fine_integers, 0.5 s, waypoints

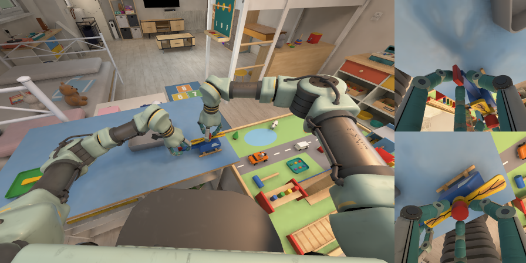R 520 -37 118, 0 0 -100, -67 -74 0, 39, tips 0 -28 146, 24 14 146, -24 14 146. L 469 82 68, 12 -32 -94, 94 35 0, 23, tips 0 20 146, 17 -10 147, -16 -10 146. Base. Camera 106 4 595, 67 2 -74, 3 -100 0
51993,-3676,11804,29286,-11331,-43,3927,0,-2799,14601,2369,1356,14608,-2391,1382,14639,46913,8230,6776,16164,23345,-2860,2282,0,1998,14633,1650,-1013,14679,-1627,-960,14587,0,0,0

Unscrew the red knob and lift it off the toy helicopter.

51962,-3689,11750,17548,-26049,-63,3936,0,-2809,14600,2377,1367,14602,-2391,1372,14637,46912,8225,6780,16166,23346,-2859,2169,0,1924,14604,1580,-957,14642,-1616,-911,14578,4,2,3
